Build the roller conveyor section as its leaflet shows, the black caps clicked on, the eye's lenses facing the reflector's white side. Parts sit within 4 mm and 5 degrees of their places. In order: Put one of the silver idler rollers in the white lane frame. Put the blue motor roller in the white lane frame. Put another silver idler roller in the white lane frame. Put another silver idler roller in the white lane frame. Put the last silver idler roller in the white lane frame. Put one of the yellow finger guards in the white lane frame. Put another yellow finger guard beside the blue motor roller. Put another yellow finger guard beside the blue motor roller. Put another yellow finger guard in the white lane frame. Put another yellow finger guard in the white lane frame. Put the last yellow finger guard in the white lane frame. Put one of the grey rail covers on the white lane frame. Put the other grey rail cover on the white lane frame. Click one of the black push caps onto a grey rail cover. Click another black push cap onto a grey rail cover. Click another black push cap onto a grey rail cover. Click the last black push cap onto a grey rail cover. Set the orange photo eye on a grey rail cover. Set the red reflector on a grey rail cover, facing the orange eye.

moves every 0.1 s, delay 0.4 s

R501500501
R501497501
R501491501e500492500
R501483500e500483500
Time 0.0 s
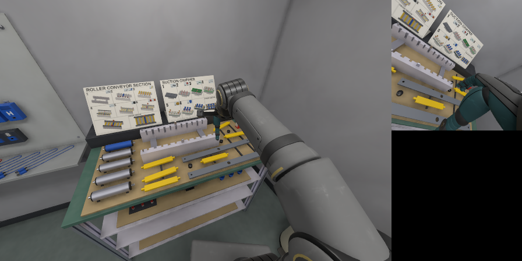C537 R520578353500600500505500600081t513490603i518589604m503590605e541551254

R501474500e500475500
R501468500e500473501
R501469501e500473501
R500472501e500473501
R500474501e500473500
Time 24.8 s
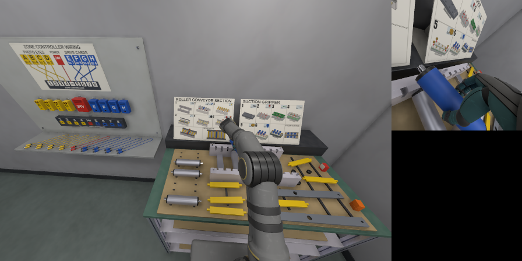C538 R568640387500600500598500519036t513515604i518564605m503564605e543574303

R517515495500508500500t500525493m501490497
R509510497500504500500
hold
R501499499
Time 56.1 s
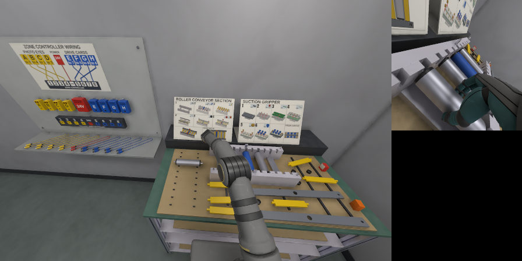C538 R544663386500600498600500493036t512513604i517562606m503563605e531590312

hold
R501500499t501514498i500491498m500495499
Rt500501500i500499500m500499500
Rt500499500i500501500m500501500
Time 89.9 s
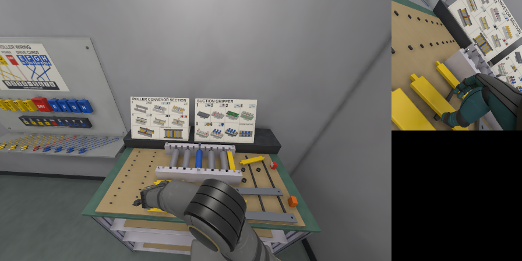C538 R465665337508600500502500600042t513512604i518566605m503567605e510564279

R501500501
Rt500502500i500497500m500497500
Rt500504500i500495500m500495500
Rm500495500
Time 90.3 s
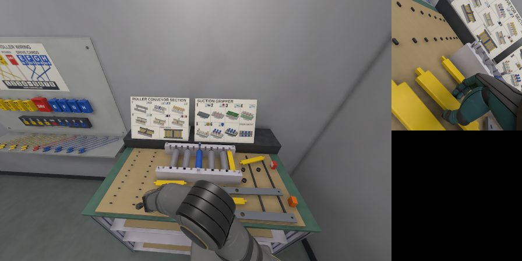C538 R465670337508600500502500600033t513518604i518563605m503564605e508566279

Rt500504500i500495500m500495500
Rt500499500i500497500m500495500
Rt500503500m500499500
Rt501510498i500495499m500498499
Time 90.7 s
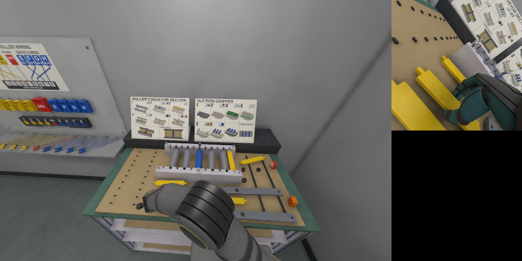C538 R465670337508600500502500600030t513518604i518560605m503561605e508566279

Rt501517496i500492498m500497498
Rt501517495i500491497m500496498
Rt501517495i499489497m500494498
Rt501516496
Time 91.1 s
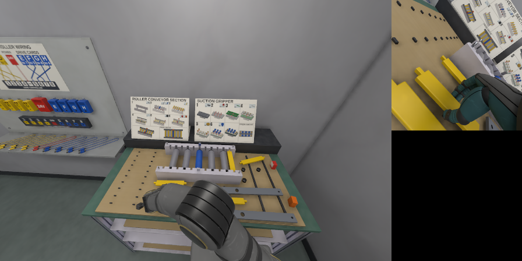C538 R465670337508600500502500600028t513518605i518558605m503558606e508566279

Rm501493498
hold
hold
R501491500
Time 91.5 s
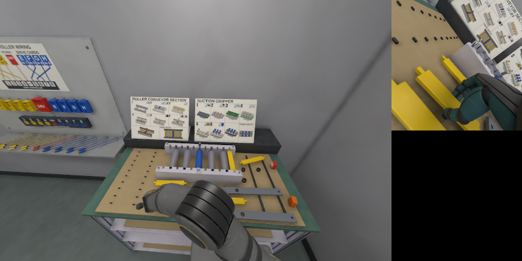C538 R465670337508600500502500600025t513521604i518558605m503559605e508566279

R501482501
R504470504500497500500
R509462508499494500500
R516456515499488501500
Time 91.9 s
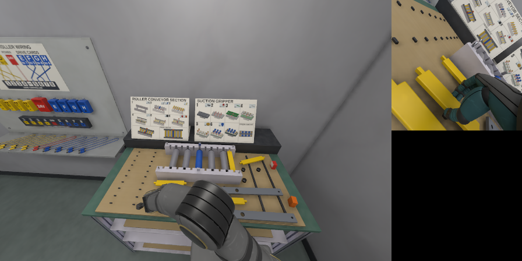C538 R465670337508600500502500600025t513520604i517558605m504558605e508566279

R522455521500483501500
R527459526500479501500
R529465527500477501500
R529471528499476501500
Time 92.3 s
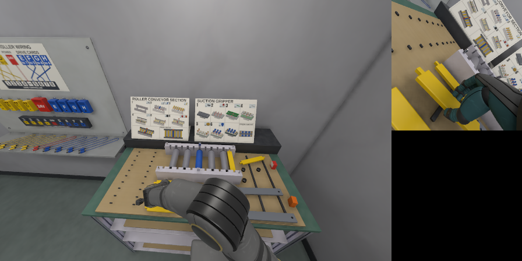C538 R467660338508600500497500600025t513520604i517558605m504558605e513562278

R529475528499476501500
R530478529499476501500
R530481529500477501500
R530484529500476501500
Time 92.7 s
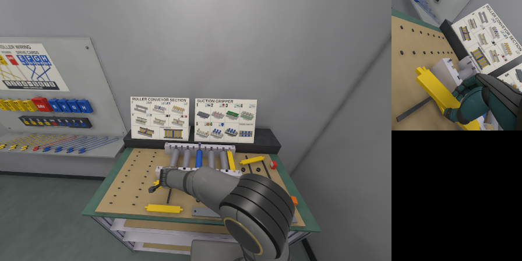C538 R475646347506600501473500596025t513520604i517558605m504558605e526556276

R530486529500476501500
R530488529499476501500
R530489529499476502500
R529492529499476502500
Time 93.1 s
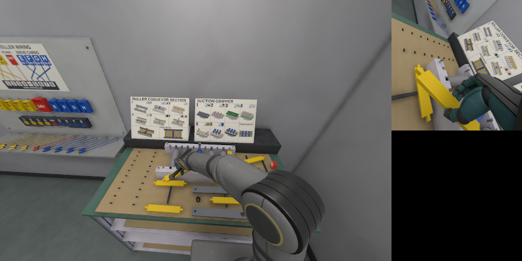C538 R485639356505600502448501585025t513520604i517558605m504558605e535554277

R529494529499476502500
R529497529499476501500
R529499528499476501500
R530502528499476501500
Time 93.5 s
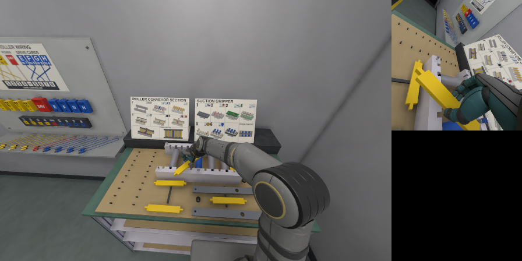C538 R494635366503600502426501567025t513520604i517558605m504558605e542555283

R530505528499476501500
R529511528499477500500
R528517527499478500500
R524525523500481500500
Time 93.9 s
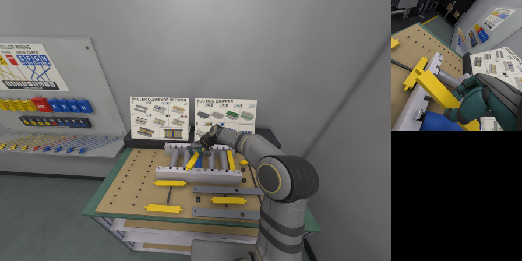C538 R505634377501600501408500540025t513520604i517558605m504558605e551563297

R520530519500484500500
R513530512500489500500
R508526507
R503516503500498500500
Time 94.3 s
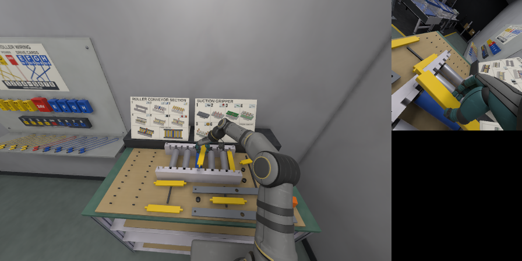C538 R513638385500600500401500517025t513520604i517558605m504558605e555573307

hold
hold
hold
R500500500
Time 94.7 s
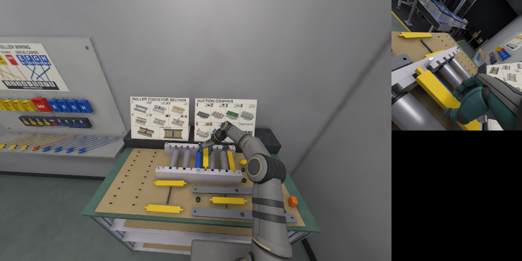C538 R518648389500600500400500504025t513520604i517558605m504558605e556585316

R500501500
R499503501499501499500
R499504501
R500505500
R501506500500500500500i500489497m499495498
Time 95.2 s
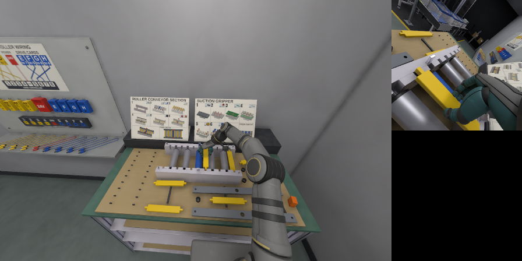C538 R518650390500600500400500504025t513520604i517558605m504558605e556586316

R501507499
R500507500
R500507500
R501506500
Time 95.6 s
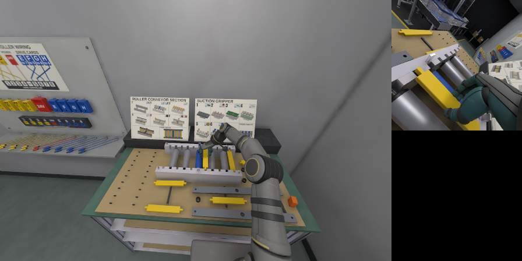C538 R517651390501600499400501505025t513520604i517558605m504558605e555587317

R501506500
R501506499
R500507500
R500505500
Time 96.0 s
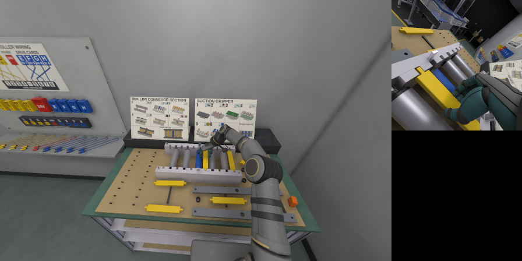C538 R517654390501600499400501505025t513520604i518558605m503558605e556588318

hold
hold
hold
Rt501512497i500493498m500496499
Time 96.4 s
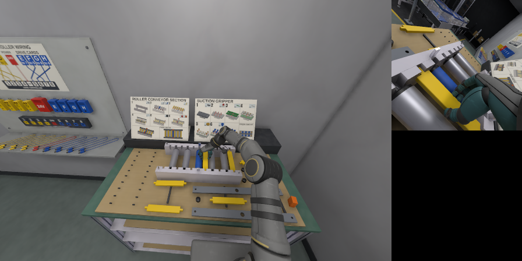C538 R517656390501600499400501505025t513520604i518558605m503558605e556588318

Rt500503500i500498500m500499500
R501497500t500499500i500501500m500501500
R501495500
R501489499i500501500m500501500
R499482498500501500500t500499500i500501500m500502500
R495472493500505500500t500495500i500506500m500505500
R489466487500509500500t500497500i500503500m500503500
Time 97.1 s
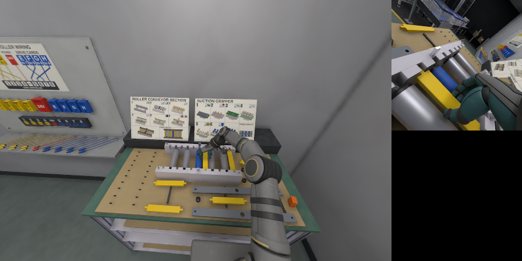C538 R517657390501600499400501505027t513519605i518558605m503559605e556589318

R482468478500514500500t500494500i500506500m501505500
R476474472500518500500
R473483468500521501500t500497500m501503500
R473490467500523501500
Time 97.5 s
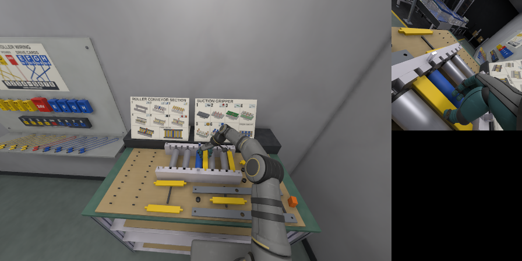C538 R516650389501600499400501508033t513516605i518562605m502562605e556582314

R473496467500523500500
R472499467500523500500
R472502467500523500500
R473504467500523500500
